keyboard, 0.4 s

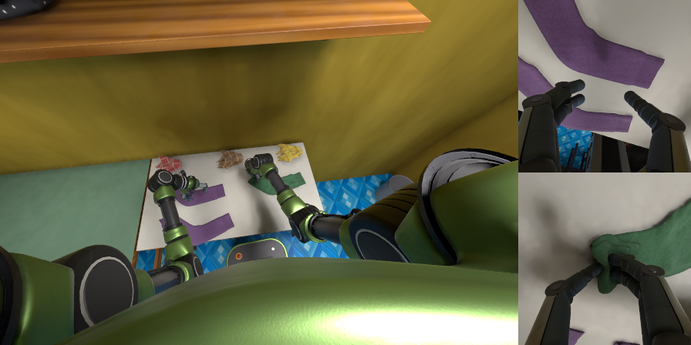R -28 922 444, 5 100 -4, 82 -6 -57, 9, tips 0 -12 146, 12 13 147, -12 13 147. L -314 834 302, 1 100 0, 89 0 45, 56, tips 0 37 145, 12 -36 146, -12 -36 146. Base. Head -11 63. Camera 945, 0 89 45, 100 0 0

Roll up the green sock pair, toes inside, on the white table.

R> d6 r3 s4 i9 j12 x9 thumb 0 5 0 index 0 -6 0 middle 0 -5 -1
